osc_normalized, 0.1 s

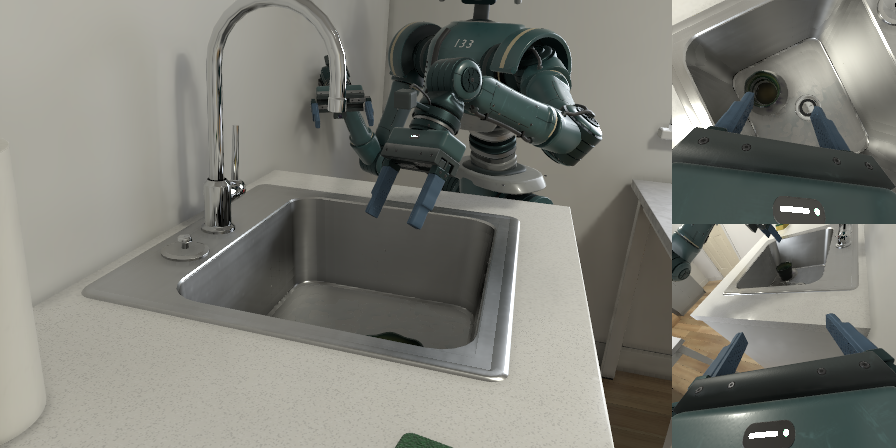R 404 18 275, 32 87 -38, 93 -37 -6, 110. L 603 545 247, 52 18 -84, 13 -98 -12, 80. Camera 1040 1193 505, -44 -83 -34, -89 46 4

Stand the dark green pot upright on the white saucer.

done
